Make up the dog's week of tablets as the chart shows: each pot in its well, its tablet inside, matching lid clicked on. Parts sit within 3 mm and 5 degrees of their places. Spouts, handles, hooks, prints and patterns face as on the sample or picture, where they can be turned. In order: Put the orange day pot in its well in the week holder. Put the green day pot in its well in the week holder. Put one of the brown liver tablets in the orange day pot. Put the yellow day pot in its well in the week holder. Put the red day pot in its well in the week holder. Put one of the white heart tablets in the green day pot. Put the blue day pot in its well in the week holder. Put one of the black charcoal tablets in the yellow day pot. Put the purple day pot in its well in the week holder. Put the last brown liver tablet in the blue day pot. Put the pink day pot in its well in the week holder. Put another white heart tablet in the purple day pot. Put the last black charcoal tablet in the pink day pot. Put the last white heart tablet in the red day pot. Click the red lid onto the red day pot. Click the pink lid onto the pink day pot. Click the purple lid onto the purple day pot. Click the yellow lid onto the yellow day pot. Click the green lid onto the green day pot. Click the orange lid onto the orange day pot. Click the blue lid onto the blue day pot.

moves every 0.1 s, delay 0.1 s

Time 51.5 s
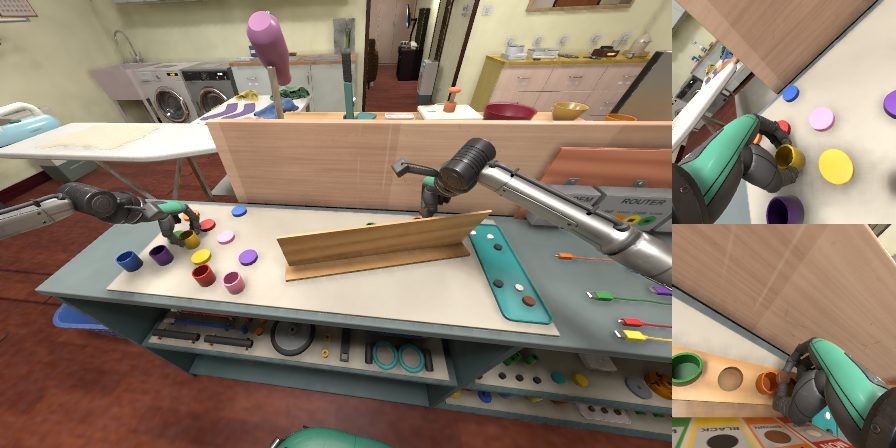C543 R553596357500600500520500598007t517531606i518562609m506545563r490543556l478542551e601556265 L400605354500600500479500402031t515478624i524432625m507431625r490457556l478458551e374536251 E512534

hold
hold
hold
hold
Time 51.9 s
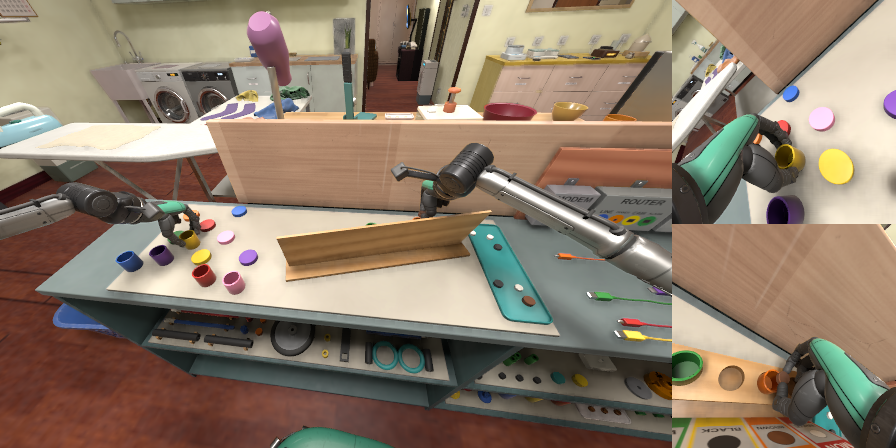C543 R553597357500600500521500598007t517531606i518562609m506545563r490543556l478542551e600557265 L400605354500600500479500402031t516478624i524432626m507431625r490457556l478458551e374536251 E512534

hold
R500504500
R499509501
R499512502
R499511501
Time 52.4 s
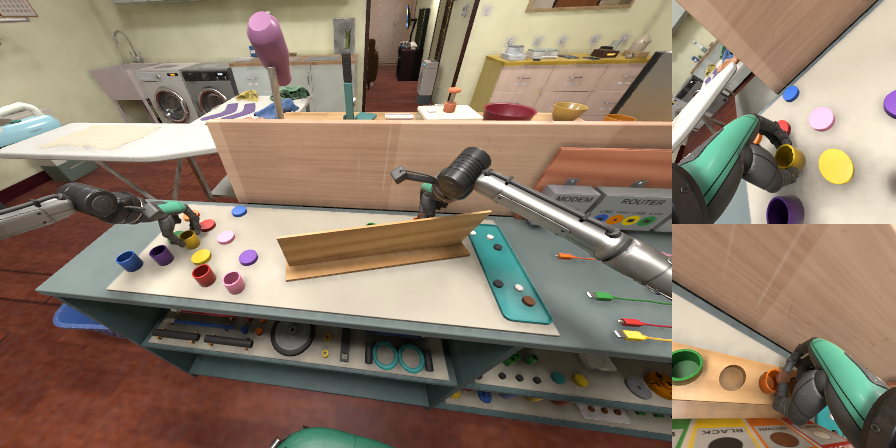C543 R553600357500600500521500598007t517531606i518562609m506545563r490543556l478542551e600558265 L400605354500600500479500402031t516478624i524432626m507431625r490457556l478458551e374536251 E512534

R499508500
R500505500t500503499i501494497 L500498500
Rt500501499i500498499 L501490500
Rt500499500i500501500 L504480500
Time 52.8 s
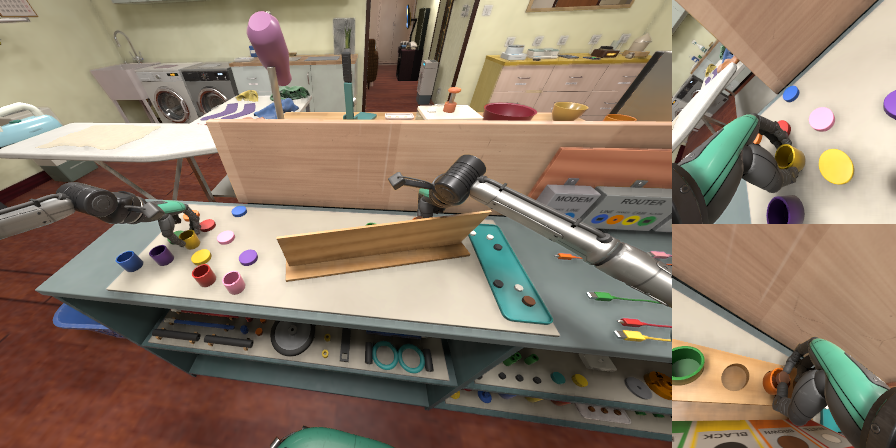C543 R553603358500600500521500598007t517531607i518561609m506545563r490543556l478542551e600559265 L400604354500600500479500402031t516478624i524432626m507431625r490457556l478458551e374536251 E512534

Rt500498500i500502500 L513465501
Rt500497501i500502500 L523456501
Rt500497500i500502500 L536459501
R500500500t500495501i499506500m500500502r500499501l500499501 L548471501
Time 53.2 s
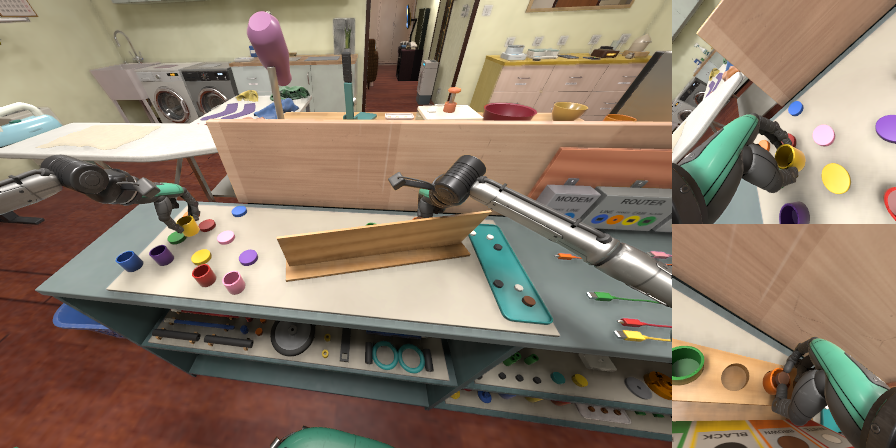C543 R553603358500600500521500598010t517529607i518564609m506545563r490543556l478542551e600559265 L406590354500600500479500402031t516478624i524432626m507431625r490457556l478458551e374535250 E512534

Rt500497499i499505499m500499505r500500503l500500503 L556485502
R500499500m500500506r500499505l500499504 L560494502500500499500
R500491500m500500506r500497505l501497504 L561500502
R500479499500499500500m500500506r500498505l501498505 L561501501
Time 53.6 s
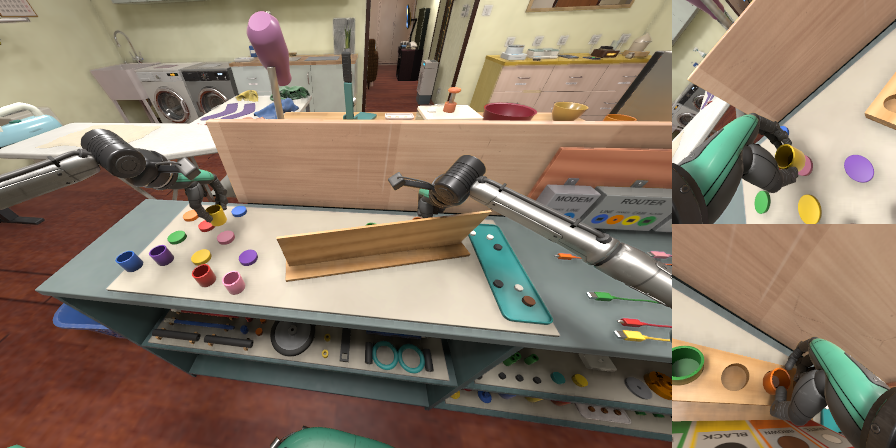C543 R553602358500600500521500598016t517525606i517569608m506544568r490542560l478541554e599559265 L428585354500600500479500402031t516478624i524432626m507431625r490457556l478458551e376536257 E512534

R501463499500495500500m500499505r500499504 L561500501e516504535
R502450498500491500500 L560500501
R502442498500489500500r500500502l500500502 L560499501
R503441496500489500500e506475502 L560501501
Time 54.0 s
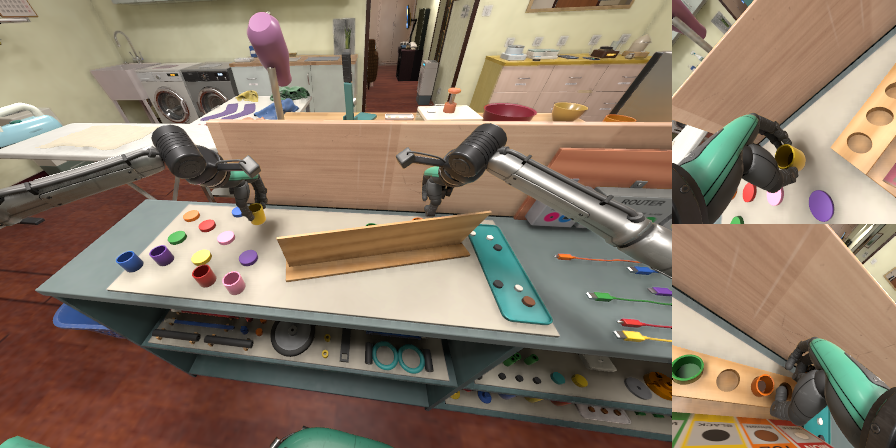C543 R553587357500600500512500599016t517525606i517569608m506543574r490541564l478539559e601554265 L453585355500600500479500402031t516478624i524432626m507431625r490457556l478458551e383538271 E512534

R509444491500488500500r500500501e511475497 L561500501
R518450484500488500500 L561500501
R530464474500487500500 L561500501
R539479466500486500500 L560500501e542502533
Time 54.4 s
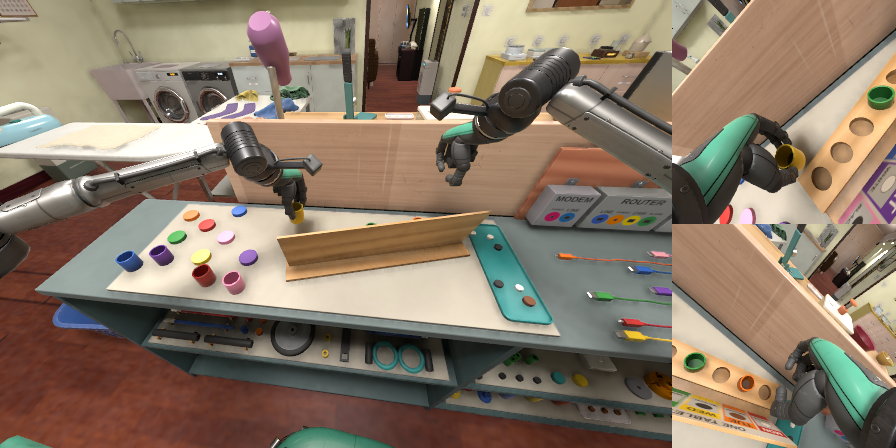C543 R558565353500600500496500600016t517525606i517569608m506543574r490541566l478539560e606545263 L477585355500600500479500402031t516478624i524432626m507431625r490457556l478458551e395541287 E512534

R544492461499487500500 L561500500e546499531
R545498460499488500500 L561500500501500500500
R545502460499488500500 L560500501
R545503460499489500500 L559501501
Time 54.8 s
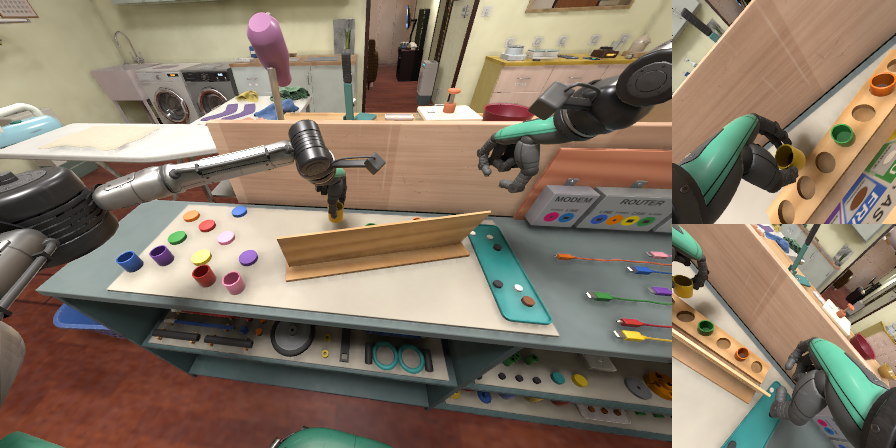C543 R576562338500600500478500598016t517525606i517569608m506543574r490541566l478539560e618544247 L502586355500600500479500402031t516477624i524432626m507431625r490457556l478458551e413542300 E512534

R545503460499489500500 L559501501e554499516
R545505461499488500500 L558502501
R541516464499487500500 L552508501
R535528470500486500500 L544516500
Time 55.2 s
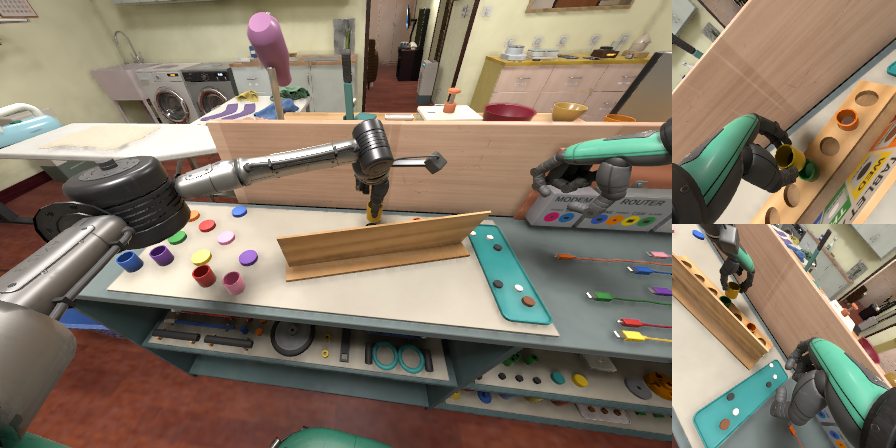C543 R594563322501600500462500592016t517525606i517569608m506543574r490541566l478539560e626542226 L526587356500600500479500402031t516477624i524432626m507431625r490457556l478458551e435542307 E512534

R523538480500488500500 L529519501t500488498
R513542489499490500500 L516515501
R504535496499493500500 L506508501
R501523499500496500500
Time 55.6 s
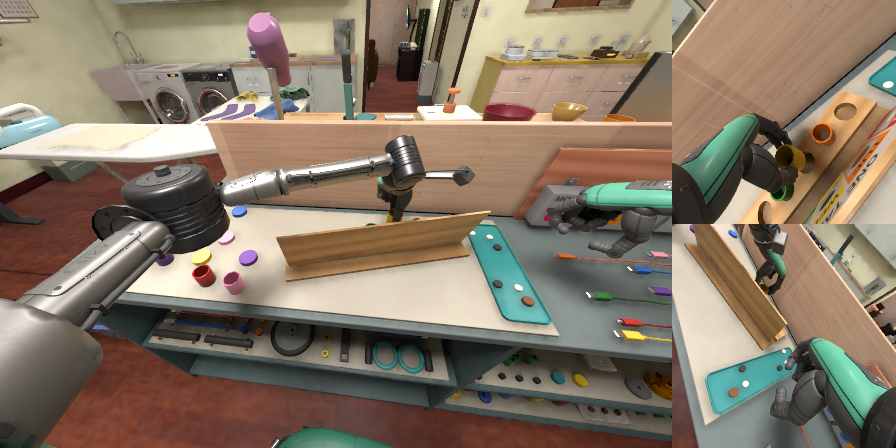C543 R602579314500600500448500585016t517525606i517569608m506543574r490541566l478539560e627540213 L537593356500600500479500402031t515477625i524432626m507430625r490457556l478458551e449545307 E512534

R500511500500498500500
hold
hold
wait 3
L501502499501500503500
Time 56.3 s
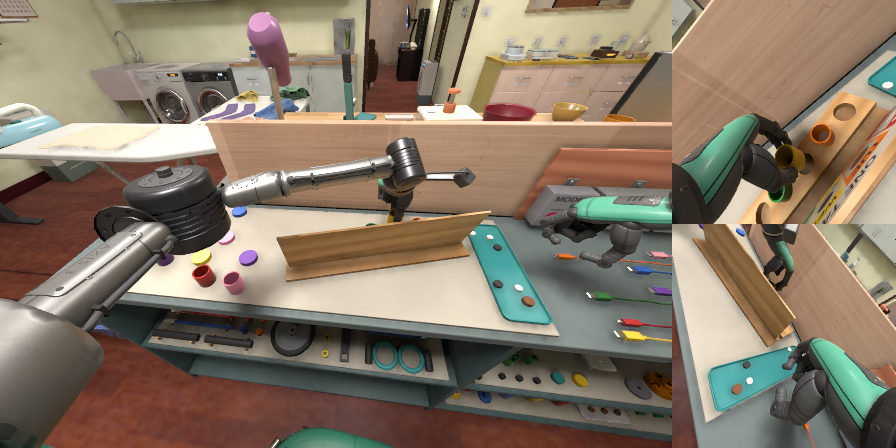C543 R602583314500600500445500584016t517525606i517569608m506543574r490541566l478539560e627541213 L537593356500600500479500402031t515477625i524432626m507430625r490457556l478458551e449546307 E512534

L503505499501500506500
L505507498501500508500
L505509497501499510500
L505509497501499510500
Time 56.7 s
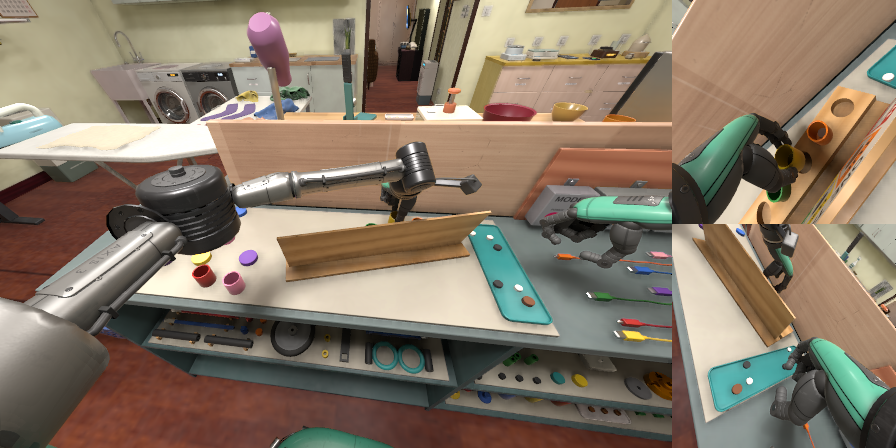C543 R602583314500600500445500584016t517525606i517569608m506543574r490541566l478539560e627541213 L538596355492600501479499402031t515477625i524432626m507430625r490457556l478458551e453546307 E512534

L505507498501500508500
L503505499e509497499
L501504499
L501504499
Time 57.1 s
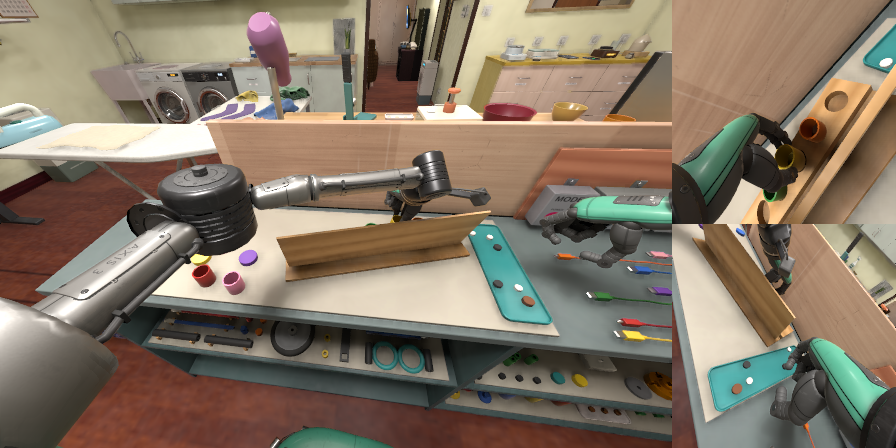C543 R602583314500600500445500584016t517525606i517569608m506543574r490541566l478539560e627541213 L539599355483598502480499402031t515477625i524432626m507430625r490457556l478458551e460545306 E512534

L502505499500500499500
L500505500499500495500
L496505501498500489500t502488497i498507498
L492505501497500487500
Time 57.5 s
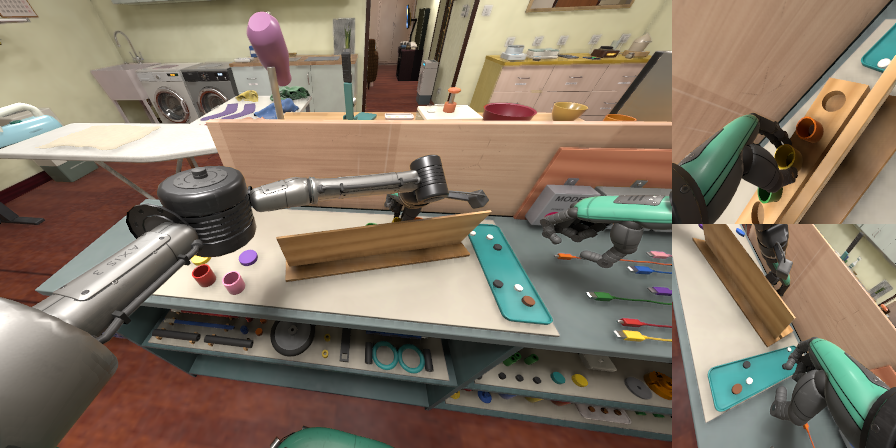C543 R602583314500600500445500584016t517525606i517569608m506543574r490541566l478539560e627541213 L539601355487599501480499402031t514478625i524432626m507430625r490457556l478458551e459546306 E512534

L492506501497500488500
L495503501498500492500
L498501500
hold
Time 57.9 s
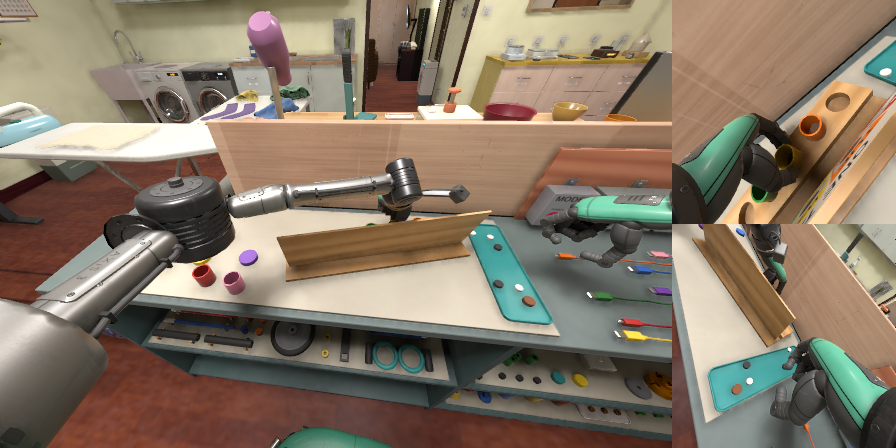C543 R602583314500600500445500584016t517525606i517569608m506543574r490541566l478539560e627541213 L538602355501600498480498402031t516477624i523432625m507431625r490457556l478458551e450549306 E512534

hold
hold
hold
hold
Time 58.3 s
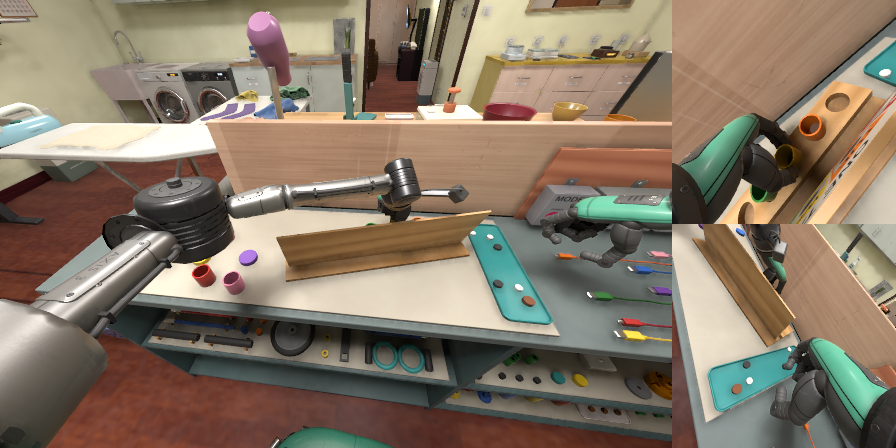C543 R602583314500600500445500584016t517525606i517569608m506543574r490541566l478539560e627541213 L537602355502600498480498402031t516477624i523432625m507431625r490457556l478458551e450549306 E512534

R499501502500503500500i500499499 L501499500500501500500t500494499i500504499m500502499
R499503506500507500500t500503500i500496499m500500499r500500499l501500499 L500499500500502500500t499500500i500501500m500501500
R499506512499512500500t500502500i500498500m500500501r500500501l501500500 L500499500500502500500t500501500i500499500m500499500
R499509516499516500500i500499500m499500500 Lt500501500i500498500m500498500
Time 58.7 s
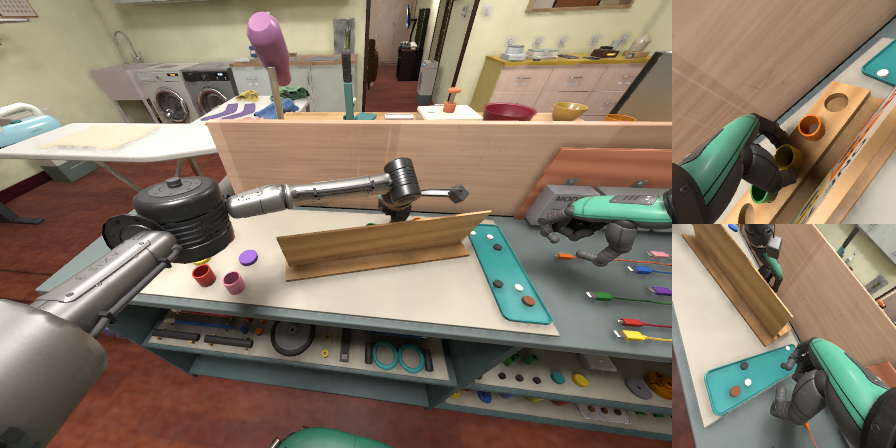C543 R602584316500600500451500587013t517527606i517567607m506543574r490541565l479539559e627541213 L538602355501600498478498402033t515479624i524431625m507430625r490457556l478458551e449549306 E512534

R499510518499518500500t500503499i500497499m500500499r500500499l500500499 L500499500t501502500i500497500m500497500
R499511519499519500500t500499500i500499500m500501500r500499500l499500500e498506515 L500496500t500499500i499500500m500500499
R499510519499520500500t500501500i500497500m500500499r500500499l500500499 L500489499t500505500i500494500m500495500r500500501l500500501
R499510519499520500500t500500501i500500501m500500501r500500501l500500501 L498482499i500494500m500495500r500500503l500502504
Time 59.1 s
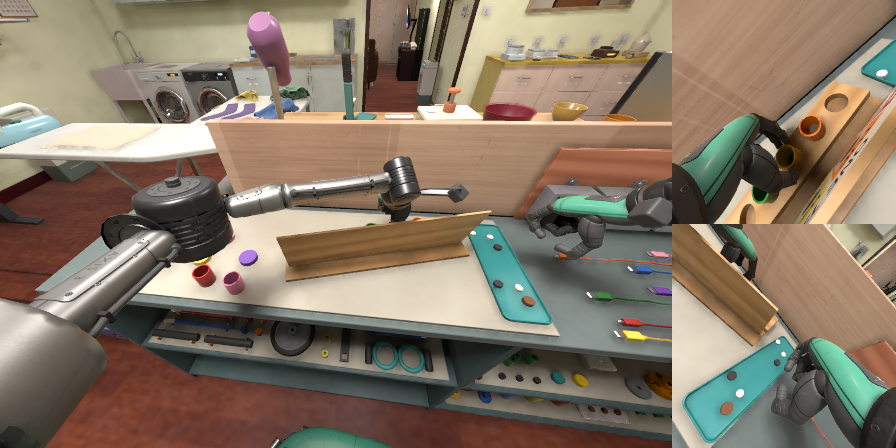C543 R602588323499600497474502597011t517528606i517565607m506544573r490540565l478539559e627544218 L538601355501600498478498403036t516480624i523429625m507428624r490457556l478458551e449549306 E512534

R499511519499520500500t500501500i500498500l501500500 L486479498500501500500m500495501r500501504l501503504
R499511520499520500500i500501500 L472479497i500497500r500502507l500501504e470489501
R499511519499520500500 L457486495500501500500l500500502e456491499
R499510519499520500500 L449494493500502500500r500500503l500500502
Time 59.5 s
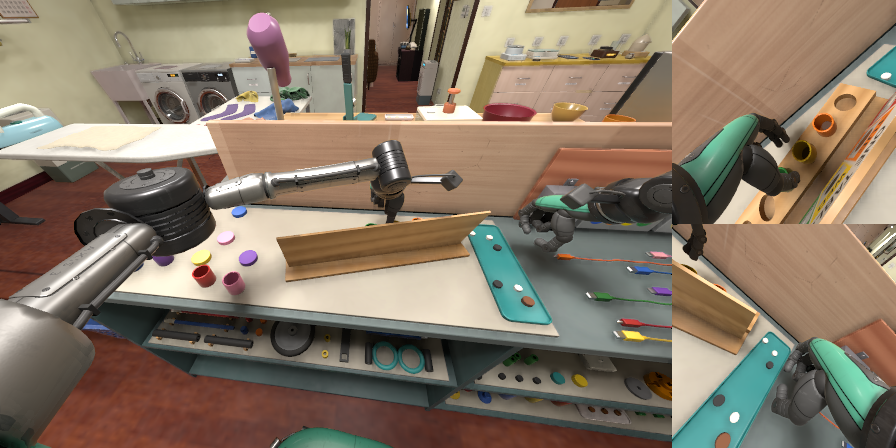C543 R601593331498600496502504600010t517529606i518565608m506543574r490540566l479539559e625548226 L530594354501600499477499403047t515484624i523423625m507423625r490459562l478460555e443546307 E512534

R499510519499520499500 L444500492r500500502
R499510519499520499500 L444500493500502500500r500500502l501500502
R499511519499520500500 L444501492500502501500
R499511519499519500500 L443502492499503501500r500501501l500500502e450495477
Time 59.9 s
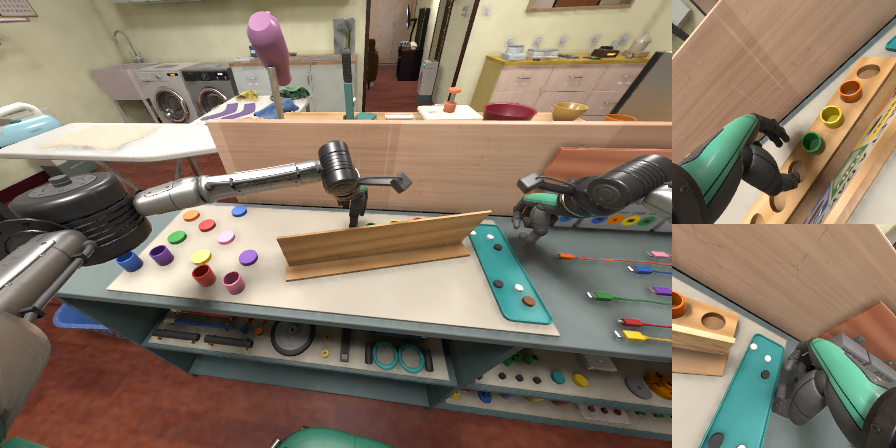C543 R601597339497600494530506595010t517529606i518566608m506543574r490540566l479539559e622552235 L508593351502600500474500403047t515485624i523422625m507423625r490459565l478460557e422545303 E512534

R499510519499519500500 L444501493e451493473
R499510518499519500500 L443501493500502500500e453494469
R499510517499518500500 L444501492500502500500l501500501e457495466
R499509515499516499500 L444501492500502501500e458494462
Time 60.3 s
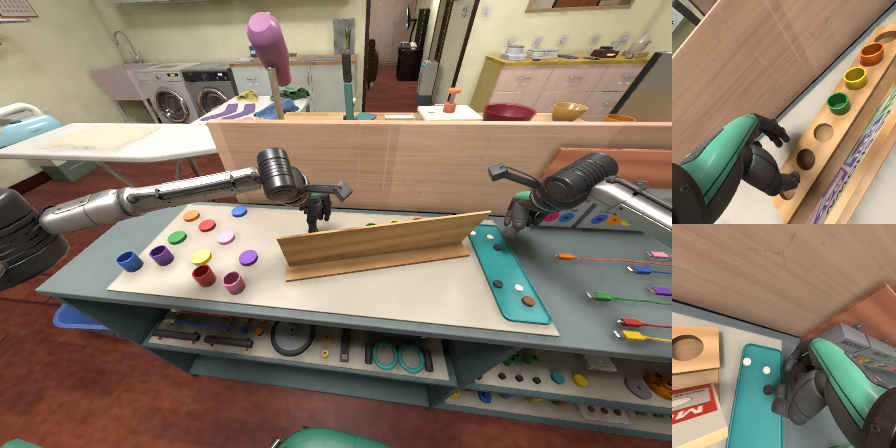C543 R601601347495600494555508583010t517529606i518566608m506543574r490540566l479539559e616556246 L485593348501600500471500404047t515485624i523422625m507423625r490460566l478461559e401543292 E512534

R499505511499512499500 L444499492500502501500e463492460
R499504506499507500500 L444501491499502501500
R500502503500503500500 L445500488499502500500
L446500484500502500500
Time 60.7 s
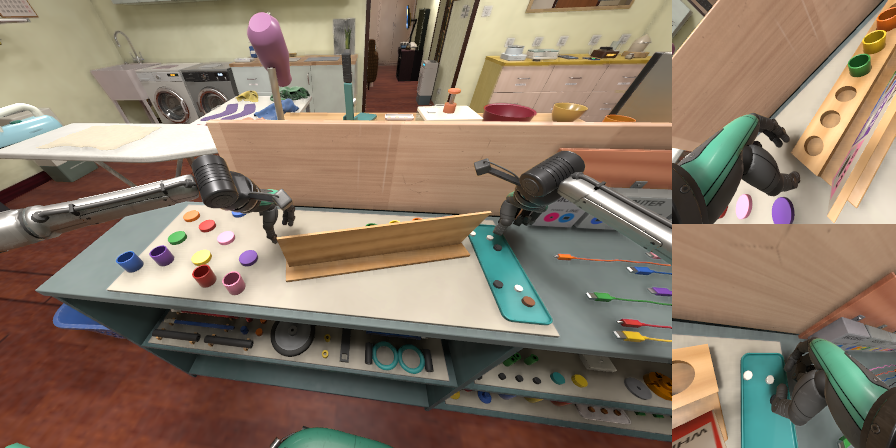C543 R601604351494600493566509574010t517529606i518566608m506543574r490540566l479539559e611558253 L463594345500600500468500405047t515485624i523422625m507423625r490460566l479460559e386541276 E512534

L448500479500502500500
L449500475500502500500
L451500472500502500500
L453499471500502500500
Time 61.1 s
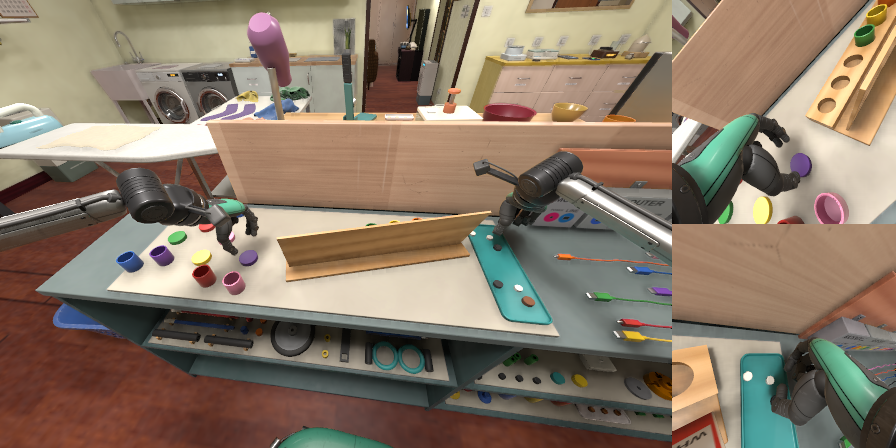C543 R601604351494600493566509574010t517529606i518566608m506543574r490540566l479539559e611558253 L442594336500600500465500406047t515485624i523422625m507423625r490460566l479460559e376536255 E512534

L457499472e495490449
L462500476499501501500
L473500483
L483500489500501500500
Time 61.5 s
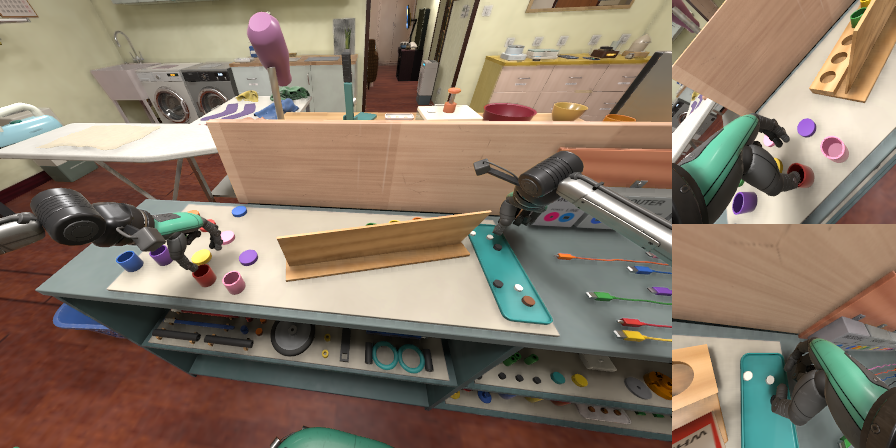C543 R601604351494600493566509574010t517529606i518566608m506543574r490540566l479539559e611558253 L425594326500600500463500407047t515485624i523422625m507423625r490460566l479460559e373531234 E512534

L492500494500501500500
hold
hold
hold
hold
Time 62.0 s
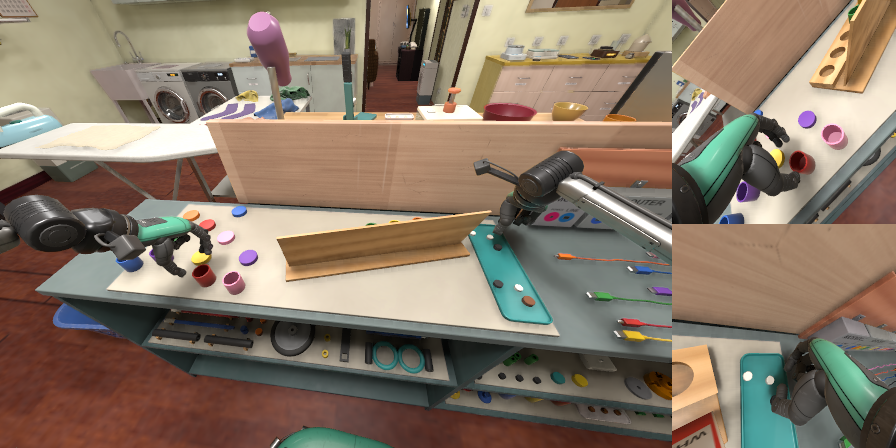C543 R601604351494600493566509574010t517529606i518566608m506543574r490540566l479539559e611558253 L422594324500600500463500407047t515485624i523422625m507423625r490460566l479460559e373530228 E512534

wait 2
R499506501 L500506500
R498513501 L499513499
R498520501 L499521499
R499522502t500502500i500497500e497504501 L499523499t500497500i500503500m500503500
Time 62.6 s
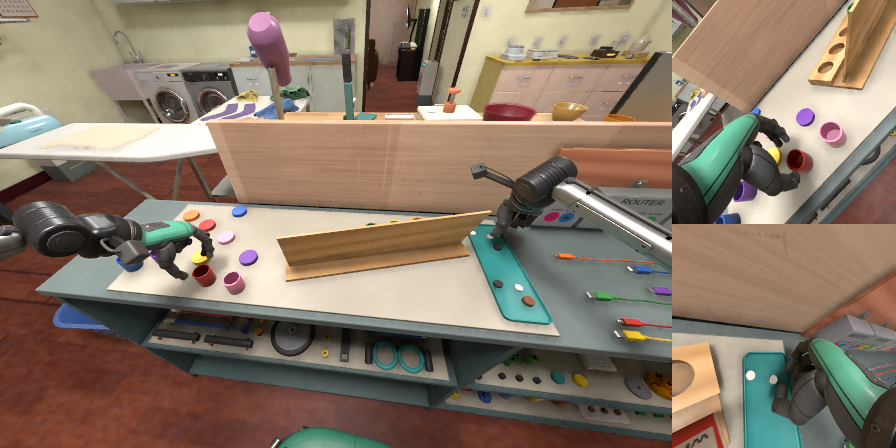C543 R600607351494600493566509574010t517529606i518566608m506543574r490540566l479539559e610559253 L422597324500600500463500407047t515485624i523422625m507423625r490460566l479460559e373530229 E512534

R500519501t500504500i500495500 L500520499t500495500i500505500m500505500
R500513500 L500513499i500505500m500505500
Rt501503500i501495500 L500506500t500495500i500505500m500505500
R500502500i501495500 Lt499496500i500505500m500505500
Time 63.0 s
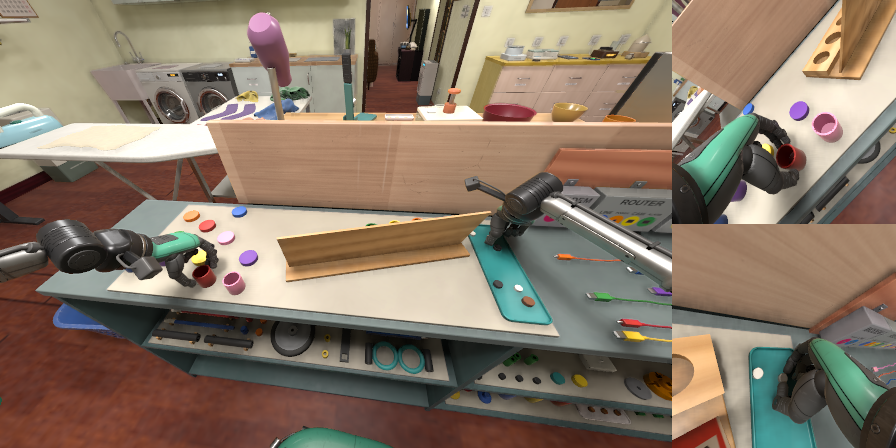C543 R600615352494600493566509574005t517532606i518561608m506543574r490540566l479539559e609561253 L422605324500600500463500407038t516480624i523427625m507428625r490460566l479460559e373530231 E512534

Rt500502500i500495500 Lt499496500i500505500m500505500
Rt500498500i500499499 Lt500501500i500505500m499500500
Rt500501499i500498498m500500499r500500499l500500499 Lt500498500i500501500m500501500
Rt501504498i501496497m500500497r500500497l500500497 Lt501492499i500502499m500503499r500500499l500500499
